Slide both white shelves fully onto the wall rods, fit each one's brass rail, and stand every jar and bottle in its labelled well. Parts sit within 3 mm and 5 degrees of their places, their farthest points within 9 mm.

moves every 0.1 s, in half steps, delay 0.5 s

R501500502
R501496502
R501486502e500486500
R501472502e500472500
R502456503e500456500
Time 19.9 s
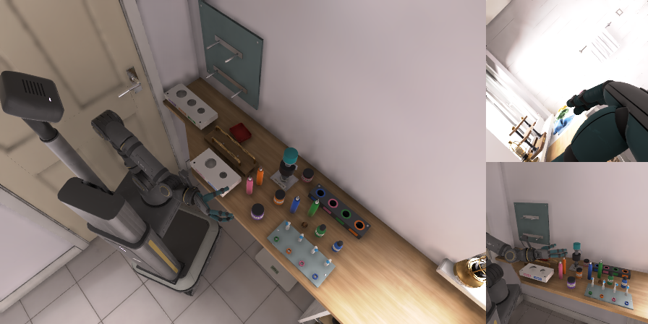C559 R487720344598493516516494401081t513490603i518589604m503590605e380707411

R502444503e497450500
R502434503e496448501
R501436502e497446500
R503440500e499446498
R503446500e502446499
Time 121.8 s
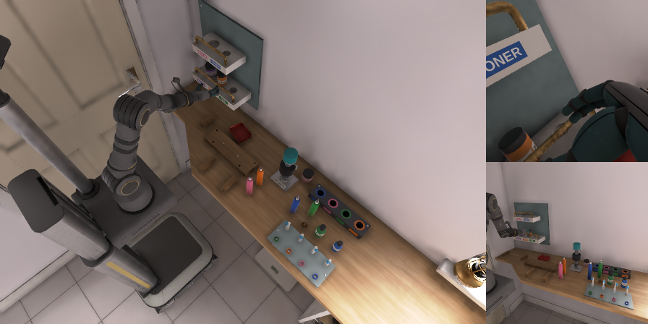C559 R461736489525533591596501474057t512504604i518574606m504574605e416671396

hold
R501500502 B500497500
B501488500
B502475501
B504460501
B505448501
B506439501
B507435502
B507433502
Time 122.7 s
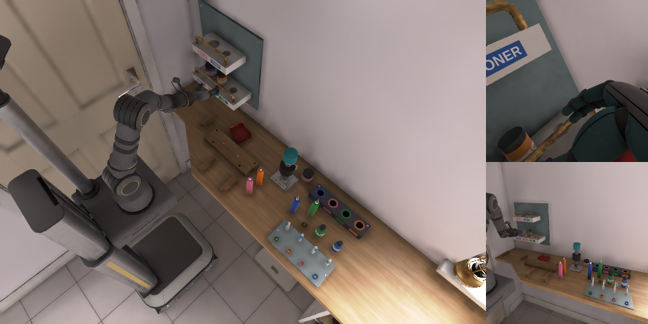C559 R462737489525533591596500473057t512504604i518574606m504574605e417671395

R500500500 B506436502
B505442501
B505452501
B504465501
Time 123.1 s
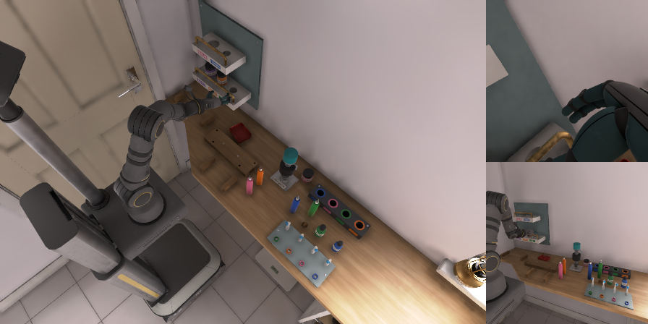C559 R476736476525533591596501474057t512504604i518574606m504574605e431671382

B502480501
hold
hold
hold
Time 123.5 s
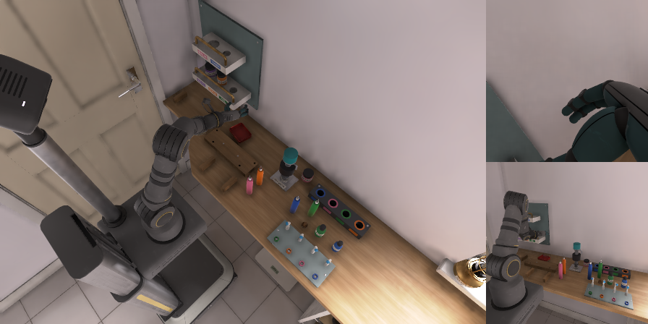C559 R495736460524533591597501474057t512504604i518574606m504574605e450671366

hold
hold
R515500474497500500500t500503500i500497500m500497500
R531502448496500501500t500505500i500498500m500498500
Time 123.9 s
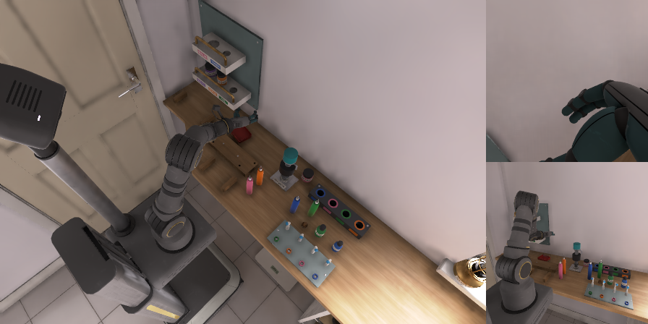C559 R503736454524533591597501475057t512504604i518574606m504574605e458671360

R553502414493502500500t500502500i500499500
R566502394490502500500t500503500i500499500m500499500
R574504381487502499500t501500500
R576504377487502499500t500499500
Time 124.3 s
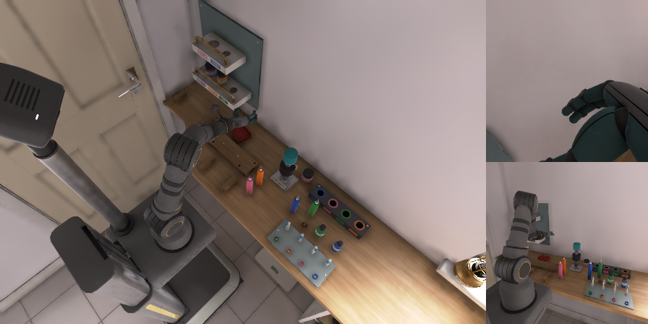C559 R502737454524533591597501474057t512504604i518574606m504574605e458671360

R575504376487502499500t500499500
R576504377487502499500
R576506377488502501500
R577508379487502502500
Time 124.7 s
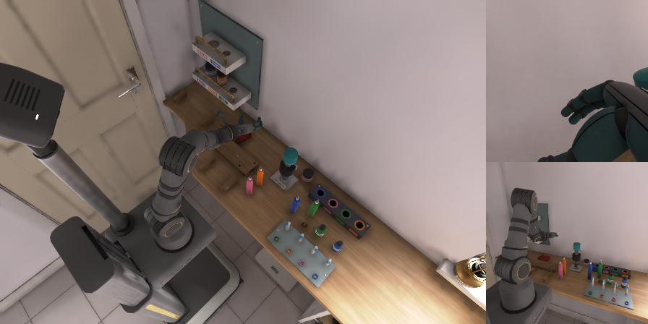C559 R509737443524536590597500474052t513508605i517572606m504572606e455667354

R577510379487502502500
R579512380486502501500
R580516382486502501500
R582520385486502501500
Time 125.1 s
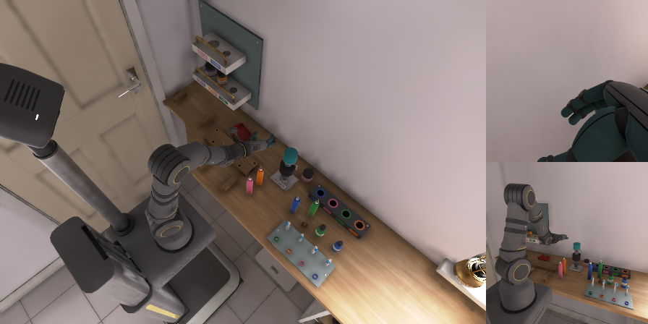C559 R522738422525542587596497473052t513507605i517571606m504572606e451664345

R584522389485502503500
R584528389485502503500
R587530392484502505500
R588534393484502505500
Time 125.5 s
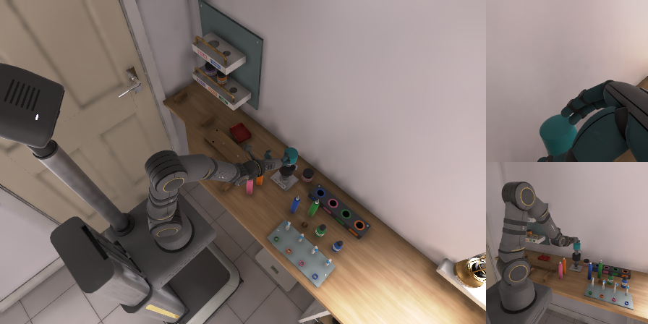C559 R534740401526549583596496472052t513507605i517571606m504572606e451663340

R589538395484504505500
R588544396484504505500
R583550397482504506500
R582554398482504506500
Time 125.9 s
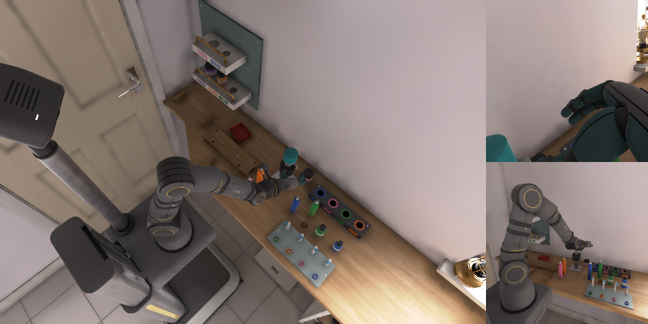C559 R548743381526556579596495472052t513507605i517571606m504572606e458665337

R580560399483504507500
R577564402483504507500
R574570401484506509500
R571574404484506509500
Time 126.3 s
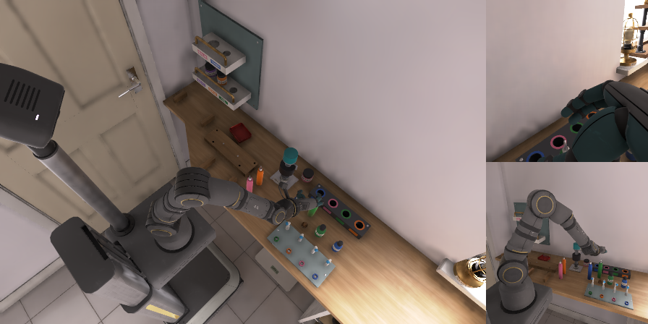C559 R563750363525564573596495471052t513507605i517571606m504572606e469670332

R566578407484506509500
R562580412484506509500
R553570427486506508500
R540554446489504505500
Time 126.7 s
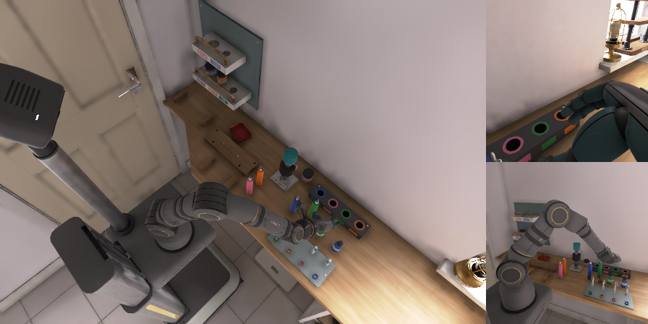C559 R576760346524572566595496470052t513507605i517571606m504572606e480679326

R524530468
hold
hold
hold
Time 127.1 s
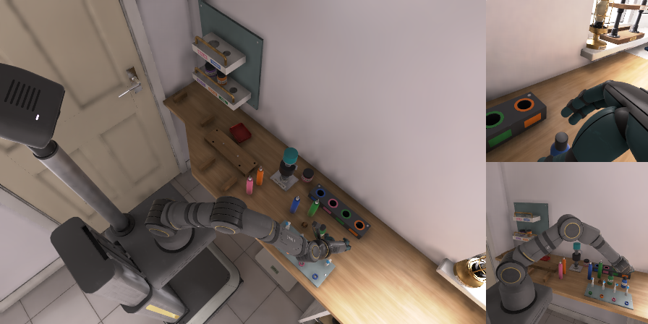C559 R588774329521579558594499467052t513507605i517571606m504572606e491692322

hold
hold
hold
R500498503
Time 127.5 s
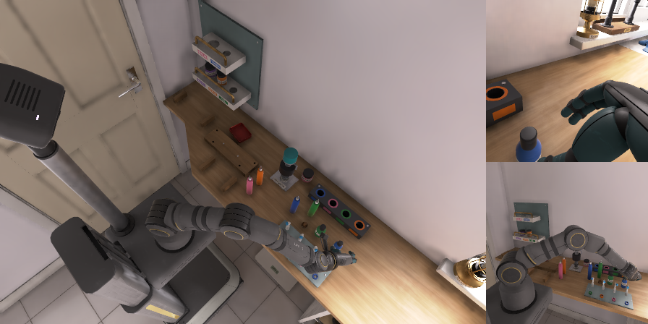C559 R593781321520582554594500465052t513507605i517571606m504572606e495701321

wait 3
R504516512
R508532524
R510548535e515534504
R510552537498500501500t500503500i500498500m500497500e514536502
R510548535t500508500i500493500m500491500
R508542528t500512500i500489500m500488500
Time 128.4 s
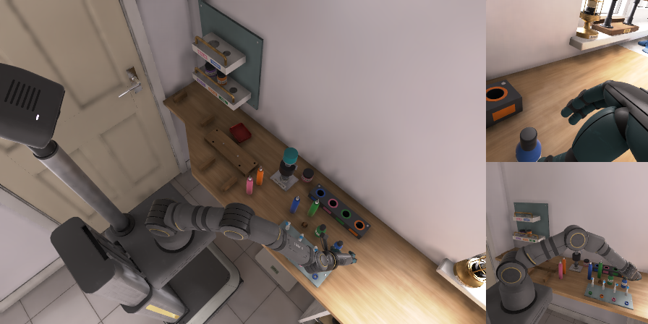C559 R593781321520582554594500465052t513507605i517571606m504572606e495701321

R505528521t500511500i500489500m500487500
Rt500510500i500487500m500487500
R501504504t500510500i500488500m500492500
Rt500502499i500497499m500498499
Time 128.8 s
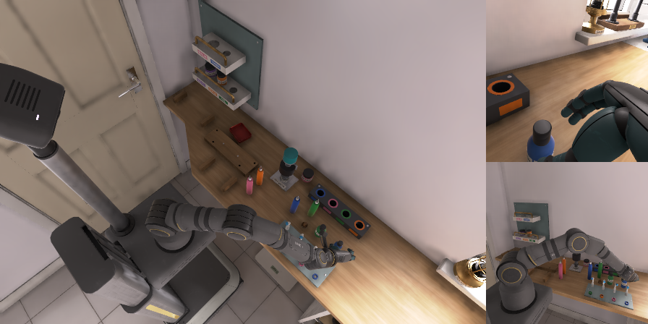C559 R594787326520582554594500465051t513508605i517571606m504571606e497705322

Rt500509498i500496498m500498498
Rt501516495i500492496m500496497
Rt501518495i500490497m500495498
R500496500t501518495i499489497m500493498
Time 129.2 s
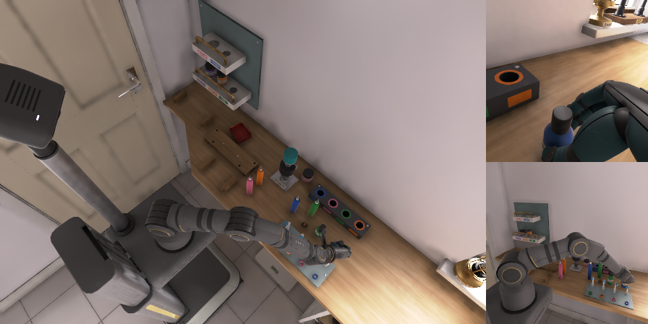C559 R595793330520582554594500465027t513519605i517558606m504557606e499709323

R501472502t500512497i499492498m500495499
R499444506
R493412518500502497500
R484396532501500494500
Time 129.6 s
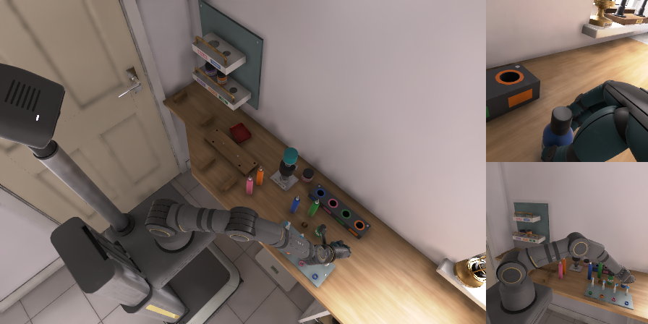C559 R595793330520582554594500465025t513519605i518557605m504556605e499709323

R475388551503500490500t501514497i500491498m500494498
R470386567501498487500t501516496i500490497
R465386578502500486500t501518496i500489497m501493498e442412513
R463388582501500484500
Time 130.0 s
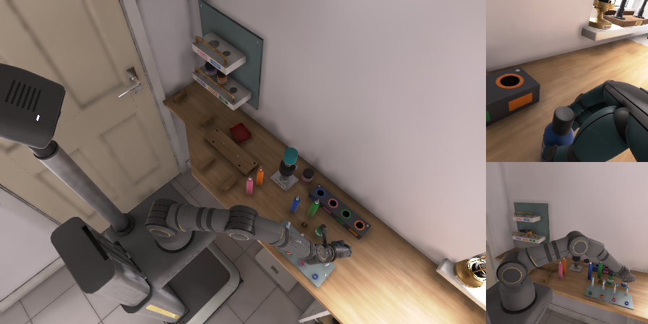C559 R595790330520582554594500465025t513519604i518557605m503556606e498707323

R460390581502500486500i499489497
R458394585501498487500t501517495
R453398589502496489500
R450404594501496492500
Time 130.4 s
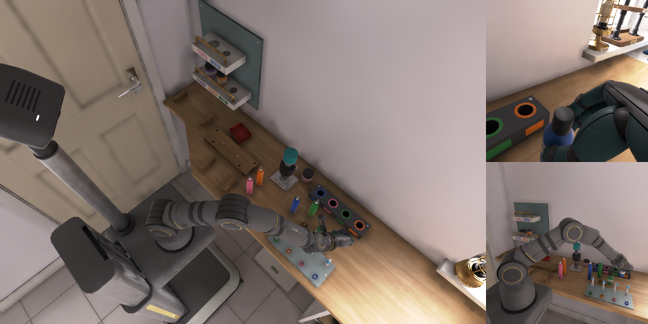C559 R592772337524581554593496465024t513519604i518556605m503556606e492692326

R444410596502496493500
R440416598501496494500
R434424600500496497500
R431432602502496499500
